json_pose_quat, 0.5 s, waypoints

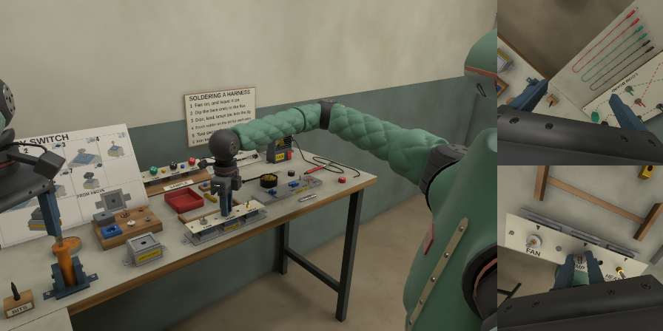R 658 -221 56, 0 0 -100, -2 -100 0, 21. L 754 313 262, 0 0 -100, 0 100 0, 110. Base. Camera 324 563 535, 30 -88 -37, -95 -31 -1
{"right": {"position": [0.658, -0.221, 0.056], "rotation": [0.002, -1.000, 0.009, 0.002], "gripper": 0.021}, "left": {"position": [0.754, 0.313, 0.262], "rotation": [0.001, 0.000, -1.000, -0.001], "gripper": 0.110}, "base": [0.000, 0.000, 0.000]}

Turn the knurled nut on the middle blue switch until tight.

{"right": {"rotation": [0.002, -0.844, 0.536, 0.001], "gripper": 0.000}}
